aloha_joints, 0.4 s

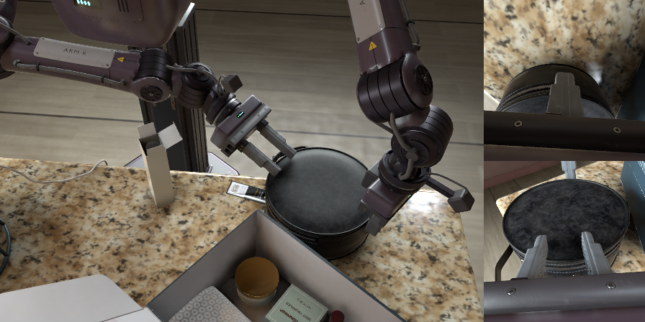R joints 79 -18 -102 84 -11 -36 94, 344 409 96, 35 86 -37, 93 -38 0, 40. L joints -28 131 -15 79 -41 49 -13, 435 583 79, 4 -11 -99, 87 -48 9, 0. Torso joints 662. Camera 933 491 759, -64 -17 -75, -24 97 -1
[-0.482, 2.282, -0.263, 1.380, -0.716, 0.854, -0.224, 0.00, 1.380, -0.320, -1.785, 1.471, -0.187, -0.625, 1.649, 0.36, 0.662]

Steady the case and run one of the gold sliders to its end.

[-0.501, 2.277, -0.251, 1.377, -0.686, 0.846, -0.252, 0.00, 1.366, -0.328, -1.785, 1.440, -0.237, -0.605, 1.660, 0.36, 0.660]
